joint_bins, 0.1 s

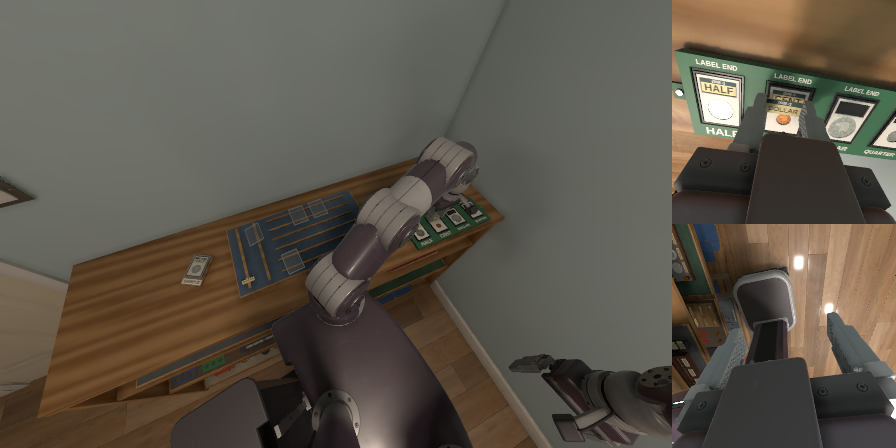R joints -3 -11 24 126 0 41 3, 304 -175 192, 0 0 -100, 0 -100 0, 94. L joints 11 52 13 67 0 47 71, 560 291 46, 0 1 -100, 99 -14 0, 40. Torso joints 733. Base. Head 59 56. Camera -21 61 737, 29 47 -83, 85 -52 0

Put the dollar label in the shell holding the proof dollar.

129 129 128 127 128 128 127 255 128 130 127 126 128 129 129 102 128 138 127 128 128 128
